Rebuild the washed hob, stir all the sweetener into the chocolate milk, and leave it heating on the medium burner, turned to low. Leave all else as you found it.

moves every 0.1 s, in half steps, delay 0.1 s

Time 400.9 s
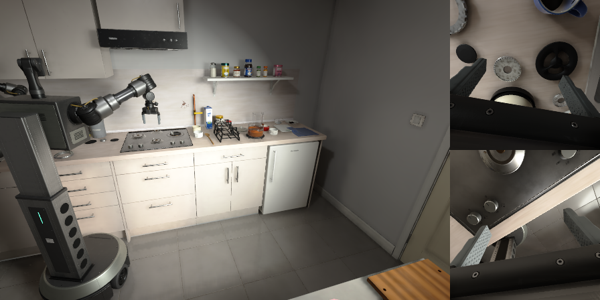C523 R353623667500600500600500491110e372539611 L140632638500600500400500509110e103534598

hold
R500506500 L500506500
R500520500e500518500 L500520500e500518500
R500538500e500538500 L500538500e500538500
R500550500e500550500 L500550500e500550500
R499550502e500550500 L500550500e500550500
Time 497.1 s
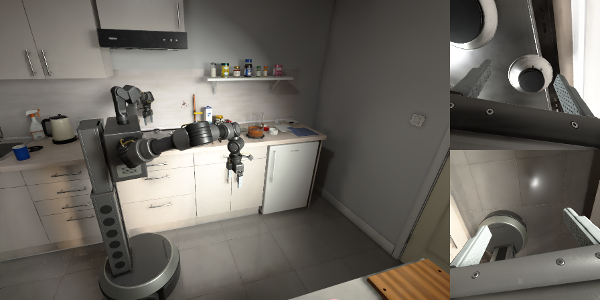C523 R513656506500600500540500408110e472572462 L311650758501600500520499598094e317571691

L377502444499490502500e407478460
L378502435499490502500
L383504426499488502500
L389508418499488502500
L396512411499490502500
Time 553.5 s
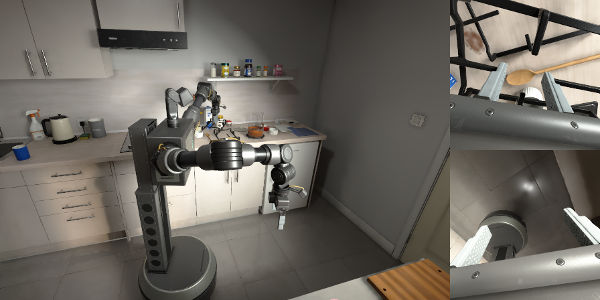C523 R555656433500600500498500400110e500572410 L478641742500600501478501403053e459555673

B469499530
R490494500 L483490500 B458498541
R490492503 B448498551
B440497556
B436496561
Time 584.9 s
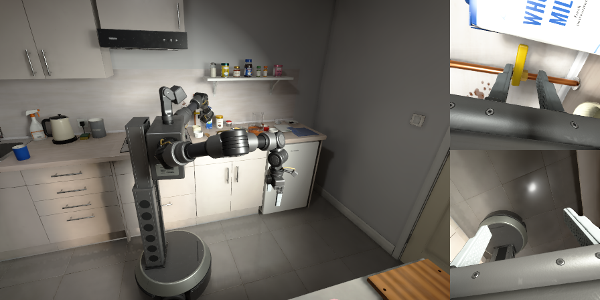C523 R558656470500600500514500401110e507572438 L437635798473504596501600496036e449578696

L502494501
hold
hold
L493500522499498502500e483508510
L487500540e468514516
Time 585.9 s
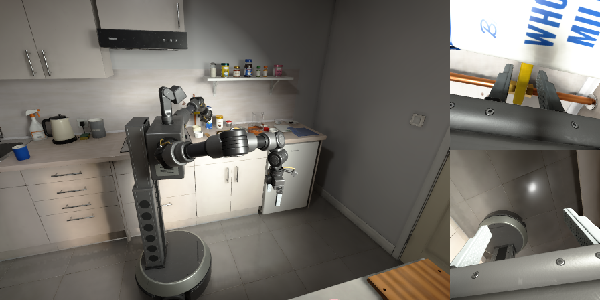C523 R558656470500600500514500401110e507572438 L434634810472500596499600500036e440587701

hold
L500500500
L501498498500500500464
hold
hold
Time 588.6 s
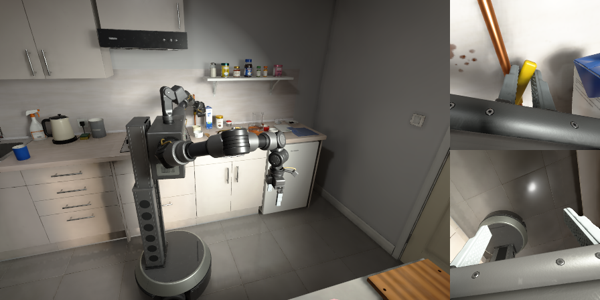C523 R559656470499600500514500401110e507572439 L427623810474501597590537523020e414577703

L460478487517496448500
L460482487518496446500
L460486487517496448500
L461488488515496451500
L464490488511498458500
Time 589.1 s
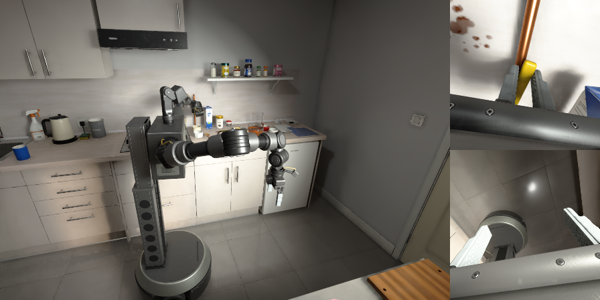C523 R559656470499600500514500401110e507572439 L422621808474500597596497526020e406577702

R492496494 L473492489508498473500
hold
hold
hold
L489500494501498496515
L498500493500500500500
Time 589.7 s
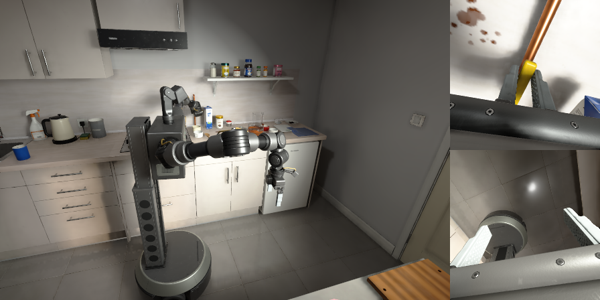C523 R559656470499600500514500401110e507572438 L421621808474500597595484526021e403576702

R494496498 L511500473498500506500
R498500499 L522498451496500515540
L529490429495498519540
R499502494 L530472427495500519540
L526436449495500514540
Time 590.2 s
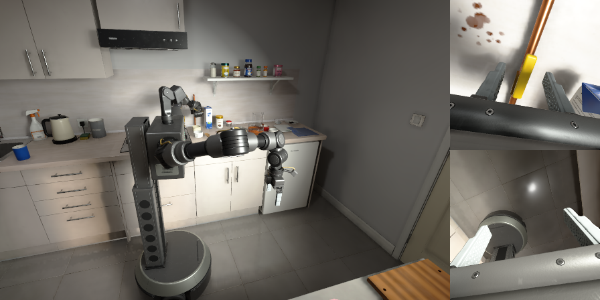C523 R558656470500600500514500401110e508572438 L422621800473500596596493527064e401575701

R498498499 L524404475497504508532
L545390494493512502500
R502500501 L578398496490520503500e509426464
R503500502 L612422495485528504500e523438470
L634448492482534504500
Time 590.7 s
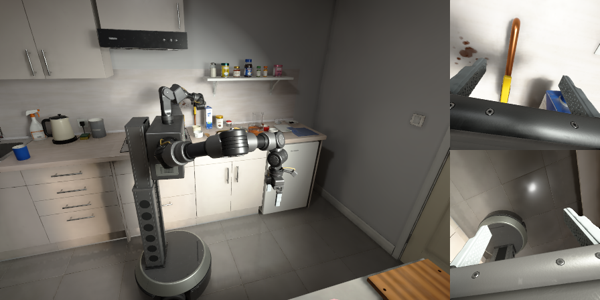C523 R558656469500600500514500401110e507572438 L433600793480504598598501520110e400563696

L646474493482540504500
L652490492482542504500
L651498489482542504500
L652502488482542504500
L655504487485542504500
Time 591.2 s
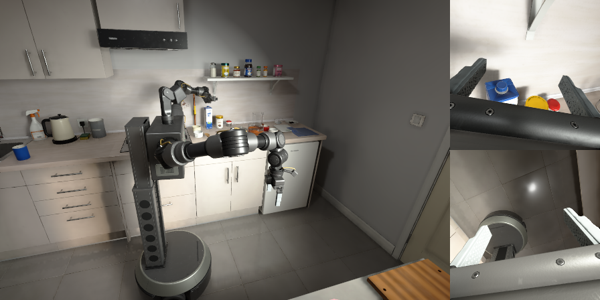C523 R558656470500600500514500401110e507572439 L468593791511518598599505488110e409557693

L655504487485544504500
L651504486485544504500
L651504486484544501500
L649504485486542502500
L646508486487542500500
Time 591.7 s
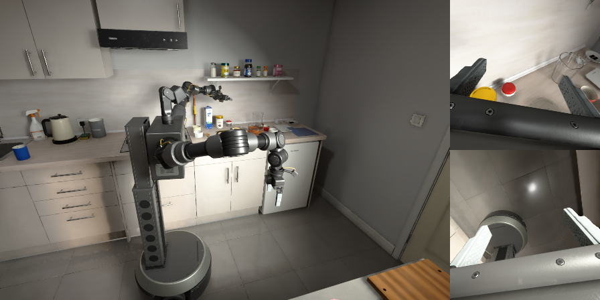C523 R558656470500600500514500401110e507572439 L506594788543532585588504453110e425560694

L629528485489538502500
L601550489492530501500
L559564495494518501500
L524562501
L502542501
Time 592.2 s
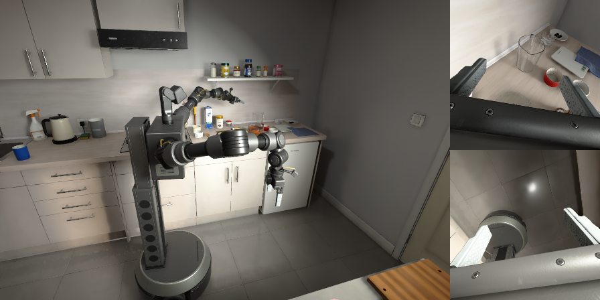C523 R559656470500600500514500401110e507572438 L534602785563539567572501431110e445570694

L497516500
R498500499
hold
hold
L499526502
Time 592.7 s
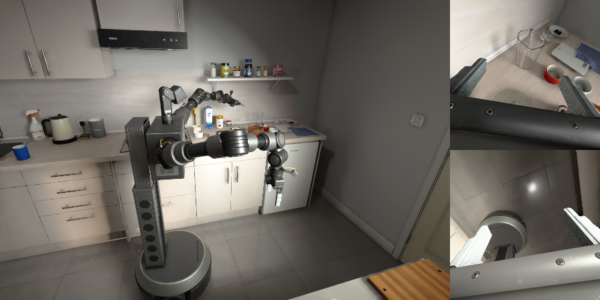C523 R558656470500600500514500401110e507572438 L535607785564539566572500431110e445572695

L499552502
L499568502
L499562502
L500538500
L500514497
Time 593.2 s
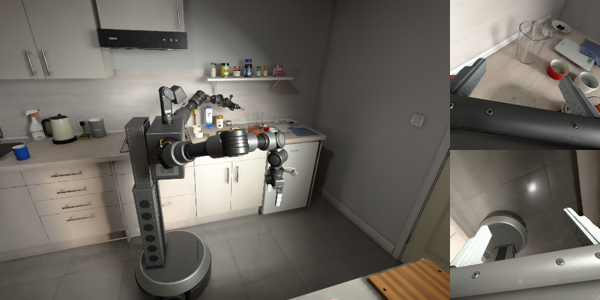C523 R558656470500600500514500401110e507572438 L535618786564539566572500431110e445577697

hold
hold
hold
B501500500
B505500501
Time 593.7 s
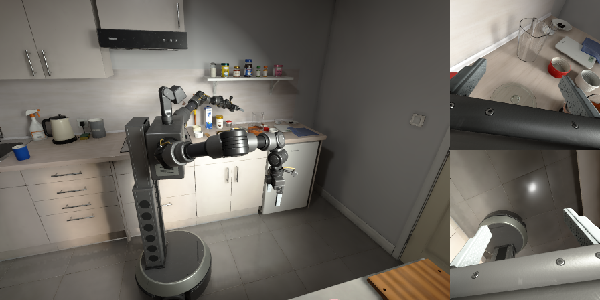C523 R558656470500600500514500401110e507572438 L535620785564539566572500431110e445578697

B510500501
L503500500500502500500 B516500502
B521500503
B526500504
B531500505
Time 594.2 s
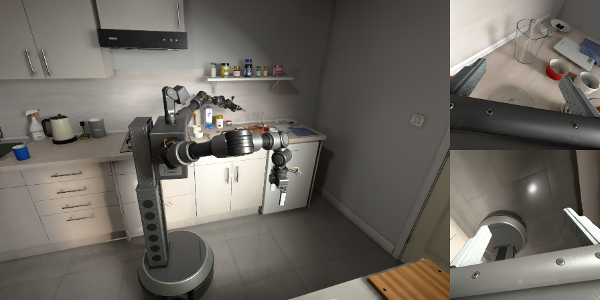C523 R564656471500600500514500401110e514572440 L539619787564539566572500430110e450578698

B536500505
B541500506
B545500506
B551500507
B555500508
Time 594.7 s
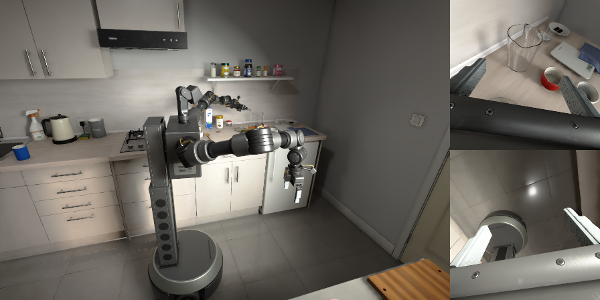C523 R585656477500600500516500401110e535572445 L554619792563539567573500432110e467578702

B558501508
B562501509
B565501508
B568500507
B569501508
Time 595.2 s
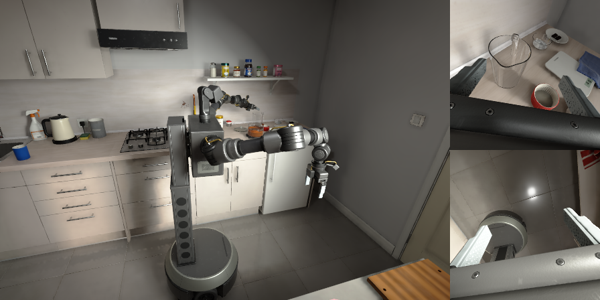C523 R617656487500600500519500402110e568572453 L577620801561539569575500434110e493578708

B573501509
B574501510
B576501508
B576501510
B578501510
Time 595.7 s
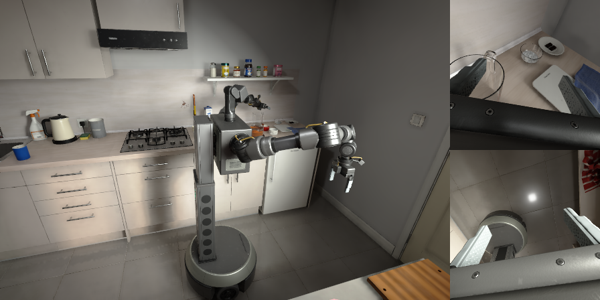C523 R657656500500600500522500403110e608572465 L606620813559539571577500436110e524578717

B579501509
B579501509
B578501509
B577501509
B576501510
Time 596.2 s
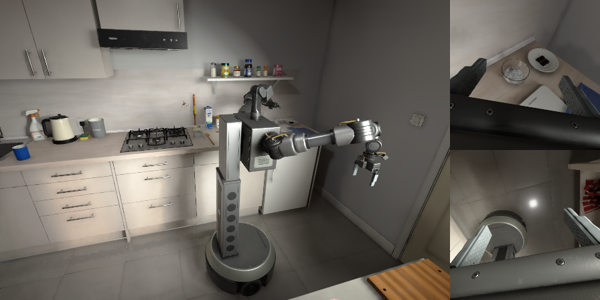C523 R698656516500600500526500403110e651572479 L636620826556539573579500439110e558578728

B574500509
B571500509
B569500509
B567501511
B565501509
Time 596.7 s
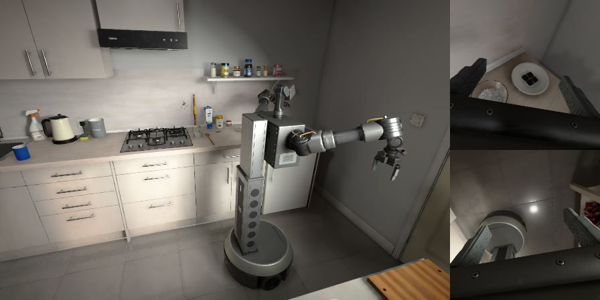C523 R733656530500600500529500404110e691572493 L662620839554539575581500442110e590578739

B561500508
B558500506
B555500507
B549500508
B545500506
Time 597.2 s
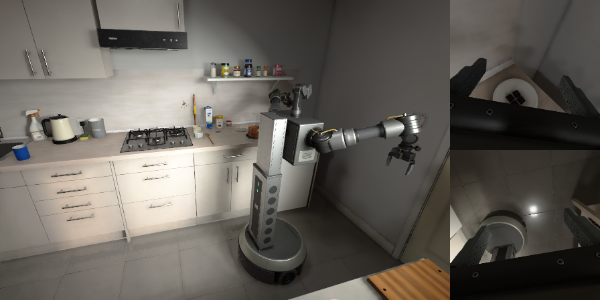C523 R768656546500600500532500405110e724572506 L687620852551539576583500444110e615578749

B540500506
B536500505
B531500504
B526500504
B521500503
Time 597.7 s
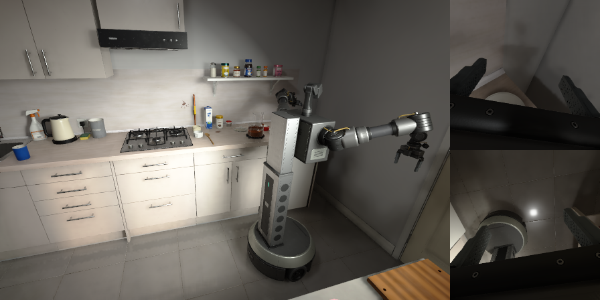C523 R787656555500600500534500406110e744572515 L700620860550539577584500446110e632578756

B515500502
B510500501
hold
hold
hold
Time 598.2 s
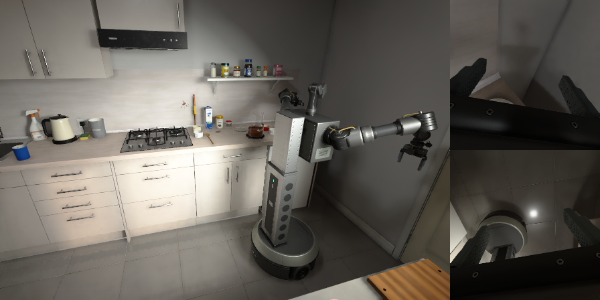C523 R795656560500600500534500406110e752572518 L707620863549539578584500446110e637578758

hold
hold
hold
L477504497496500502500
L449510494495498504500
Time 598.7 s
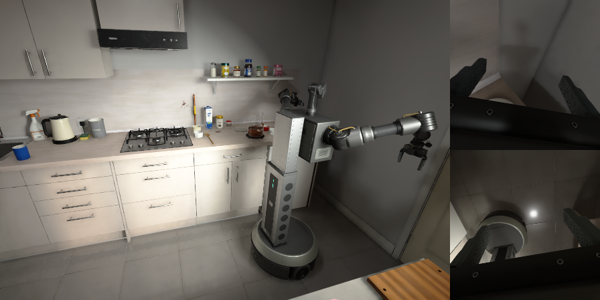C523 R795656559500600500534500406110e752572518 L706620863549539578584500446110e637578758

L413518489491496506500
L392526486487496508500
L380534487484496508500
L380538487484498511500
L381546485484498511500
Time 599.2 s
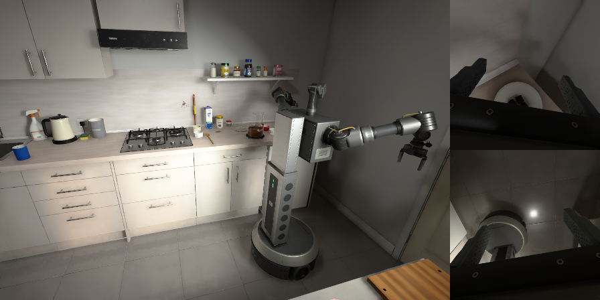C523 R795656559500600500534500406110e752572518 L686625861545548575586500449110e619575758

L385552483486496509500
L394564485487496508500
L407570487487496508500
L433566492491498506500
L462554497495498504500
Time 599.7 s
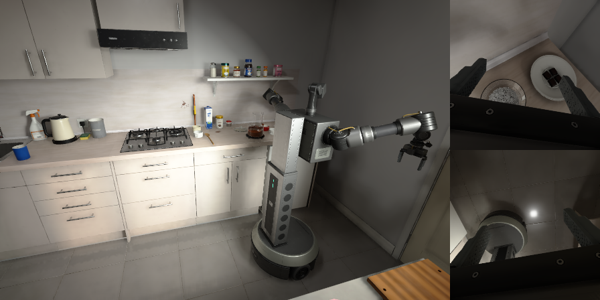C523 R795656559500600500534500406110e752572518 L659638857540559570587500451110e601579757

L486532499
hold
hold
hold
hold
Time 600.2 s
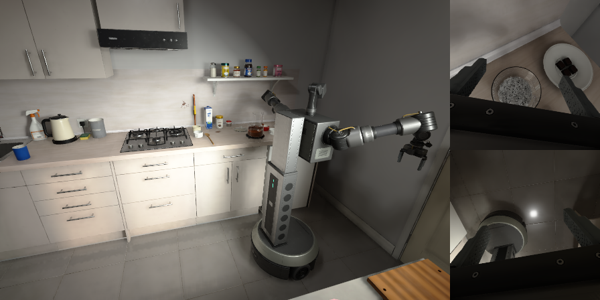C523 R795656559500600500534500406110e752572518 L655646856539561569587500451110e598582757

L502520507
L504540511
L506556515
L505554516
L503548510
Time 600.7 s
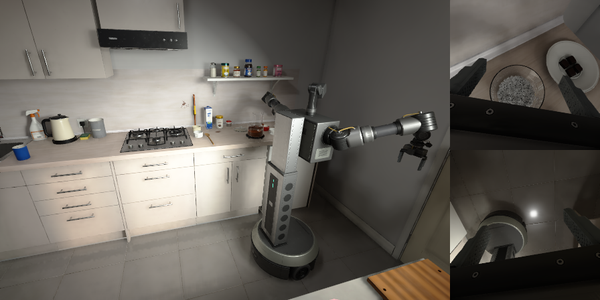C523 R795656559500600500534500406110e752572518 L655652858538562569587500451110e600587759

L500540503
L500534500
L500532500
L500532500
L500528500
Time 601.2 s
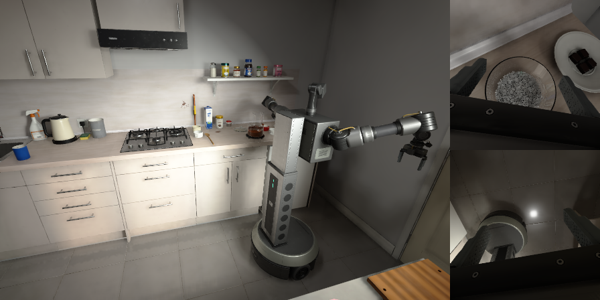C523 R795656559500600500534500406110e752572518 L656662859538561569587500451110e601596760

hold
L498504499
hold
hold
hold
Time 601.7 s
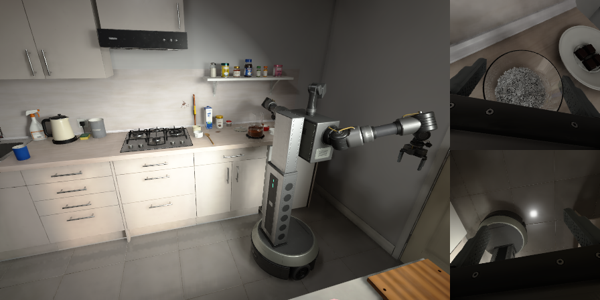C523 R795656559500600500534500406110e752572518 L655666860538561569587500451110e600599761

L500500500500500500494
hold
L500500500500500500494
L500500500500500500494
L500500500499500502494
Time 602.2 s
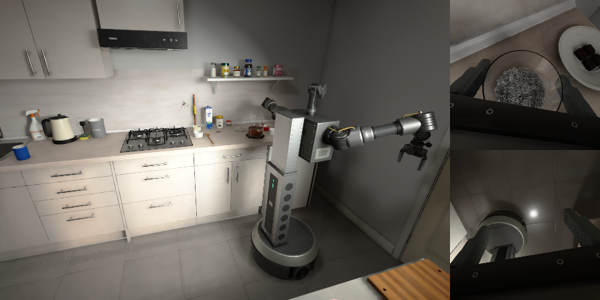C523 R795656559500600500534500406110e752572518 L656666860538561569587500451099e600599761

hold
L500500500500500500494
hold
L501492498
L500478500
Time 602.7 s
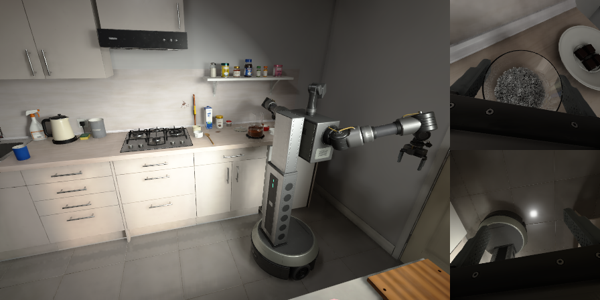C523 R795656559500600500534500406110e752572518 L656666860538562569587500451099e600599761

L500454500
L500434500
L501430498
L501444498
L501464498
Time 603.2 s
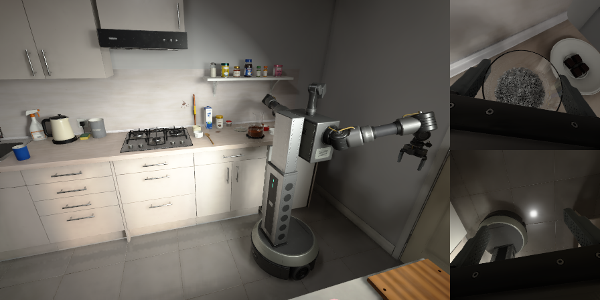C523 R795656559500600500534500406110e752572518 L656654860538562569587500451099e601591760

L500484500
hold
hold
hold
L500496500
R500490500e500490500 L500488500e503486500
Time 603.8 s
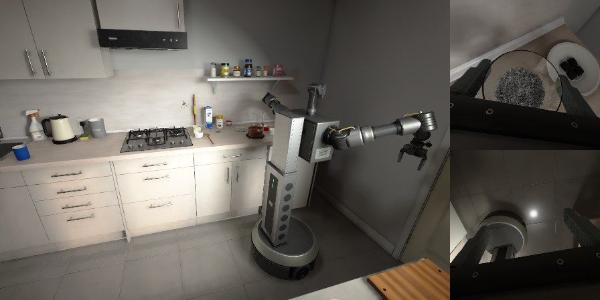C523 R795656559500600500534500406110e752572518 L656651860538562569587500451099e601588759

R500476500e500476500 L500474500e503470500
R500456500e500458500 L498456499e503454500
R500446497e497450500 L498444496e501448498
R500446497e497452500 L500444497e500450497
R500456497e500458500 L501452498e500456500
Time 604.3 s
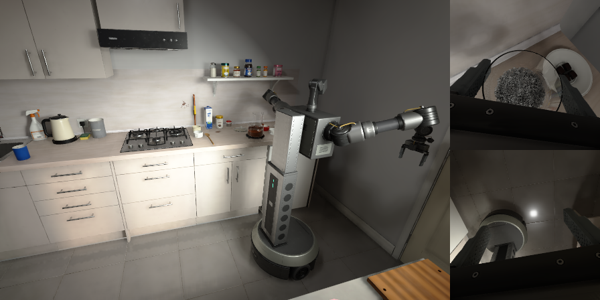C523 R795647559500600500534500406110e752565518 L656642860538562569587500451099e601580759

R500456500e500456500 L500454500e500456500
R500458500e500456500 L500456500e500456500
R500460500e500458500 L500458500e500458500
R498474499e503468500 L498472499e500468503
Le499482502
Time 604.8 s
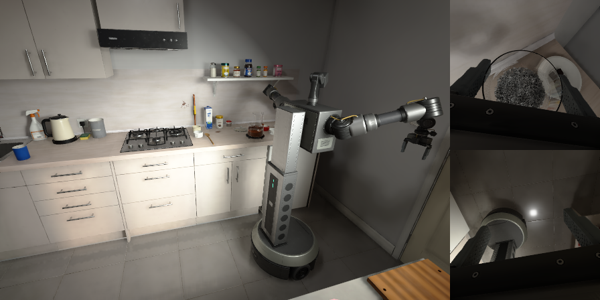C523 R795637559500600500534500406110e751554518 L656632860538562569587500451099e601569759

hold
L501500498
hold
hold
L487492488500484500500
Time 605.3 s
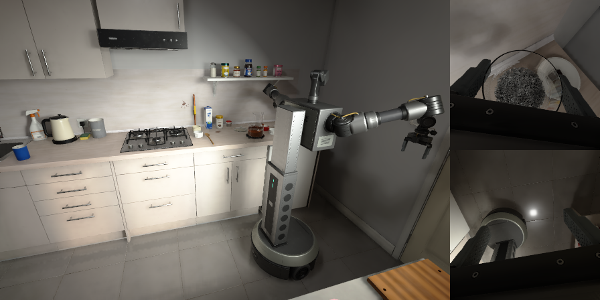C523 R795636560500600500534500406110e752552518 L656631860538562569587500451099e601567759

L471488473500464500500
L453484452500440500500
L437484437500424500500
L429484428500412500500
L427488424499410502500e550488507
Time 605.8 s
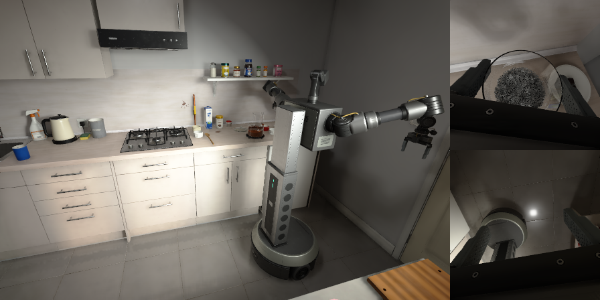C523 R795636560500600500534500406110e752552518 L648629852513562578599500484099e600560757

L426490422499408502500e579490512
L426492419499408502500e612466505
L428494416499408502500e635452494
L431492412500408503500e645452484
L432492408499406502500e635470482
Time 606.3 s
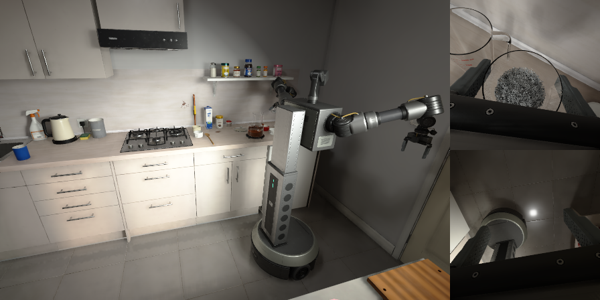C523 R795636560500600500534500406110e752552518 L628627831451562561578500562099e619553758

L433492406500406500500e619488482
L436494406500406500500e598504484
L437496407500408500500e584518488
L441496405500408500500e571530496
L444494405500408500500e556536500
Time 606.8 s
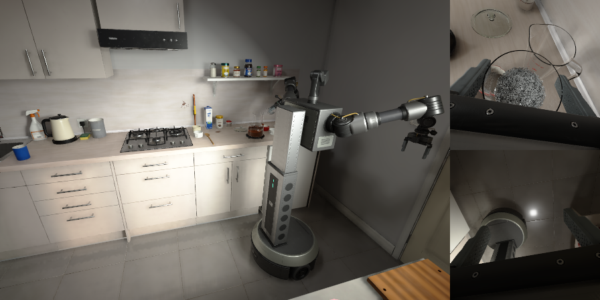C523 R795636560500600500534500406110e752552518 L613626809422562510513500599099e645551754

L448494403500406500500e539544505
L451496405500408500500e524548511
L453496409500408500500e509544512
L455496411500408500500e488532513
L456494412500408500500e462516517
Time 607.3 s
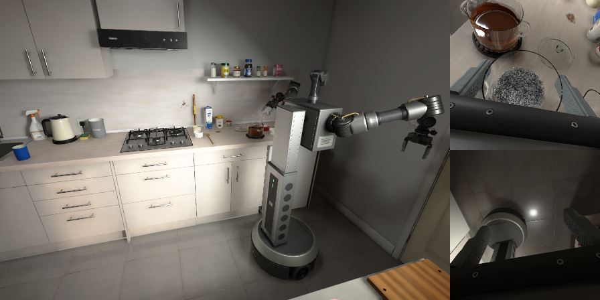C523 R795636560500600500534500406110e752552518 L601625786437562453440500580099e653560755

L458494413500410500500e437496517
L460496414498408499500e411478515
L460496417498408499500e392468511
L462496421498410499500e380474507
L466498429500418500500e385486503
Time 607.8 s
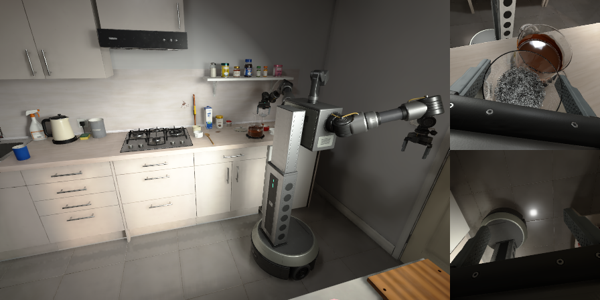C523 R795636560500600500534500406110e752552518 L591624766488562422401500515099e636558758

L474498445500434500500e404490497
L482498464499456502500e430488492
L492498481499476502500e459490494
hold
hold
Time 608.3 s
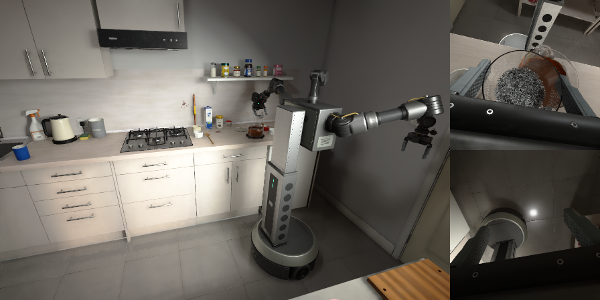C523 R795636559500600500534500406110e752552518 L586624755522562424404500472099e615554758

L500498500
hold
hold
L502510484e473490492
L507520468e435480480
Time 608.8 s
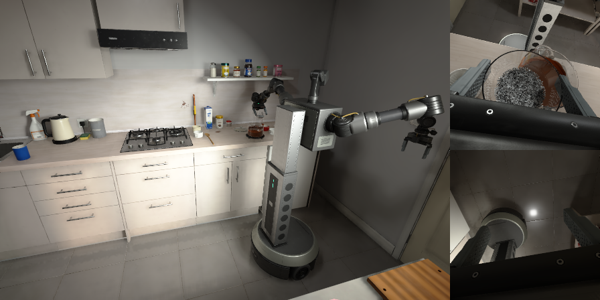C523 R795636559500600500534500406110e752552518 L586624755522562424404500472099e614554758

L509520462502504494500e406468469
L506514469506510489500e397464460
L504510475508512486500e403468456
L504510478510514487500e414478458
L506510479510514487500e431484462
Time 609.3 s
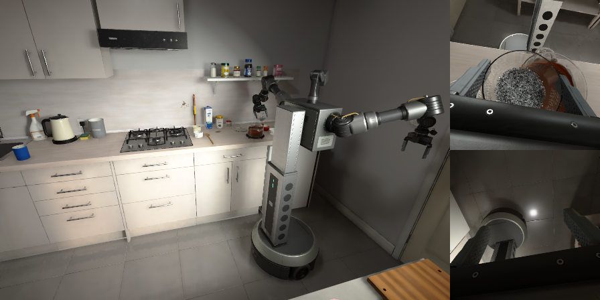C523 R795636559500600500534500406110e752552518 L587628748521563425403507478099e594547750

L506510479512518481500e442480461
L504504478522534464500e450458450
L503500477531554449500e456446439
L499496474536564439500e460448440
L496496472534570438500
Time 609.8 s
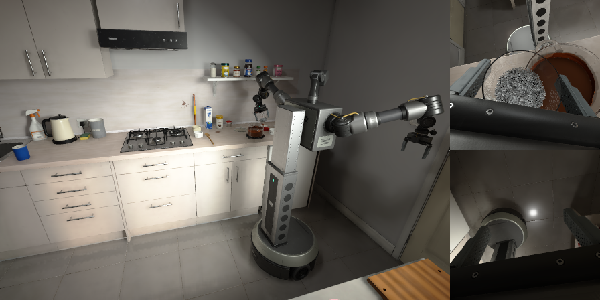C523 R795636560500600500534500406110e752552518 L588630742519570431407536511099e580540739

L491498473532572439500
L488502476532574441500
L483504480534576445500
L480502483534576448500
L480502483530576450500
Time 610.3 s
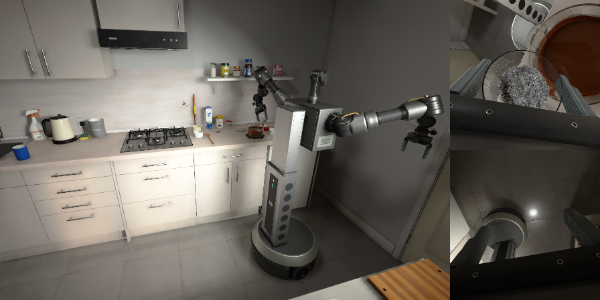C523 R795636560500600500534500406110e752552518 L586631736516580442460559570099e573530726

L482502484526574452500
L482502487520564460500
L486500492515550471500
L488500496508538476500
L491500496506534479500
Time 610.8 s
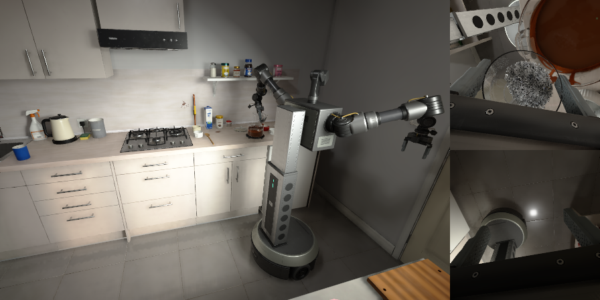C523 R795636559500600500534500406110e752552518 L582632733515585449522547585099e572525719

L491500496503532480500
L491500496503532480500
L490500497503530480500e518494509
L490500497503530480500e521492509
L490498497503530480500
